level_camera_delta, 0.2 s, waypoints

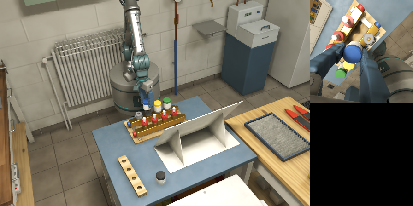R -105 946 1198, -1 100 -1, -73 0 68, 43. Base. Camera 1973, -3 63 78, 100 5 0

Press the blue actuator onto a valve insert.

R502530527501500500490 B500500500
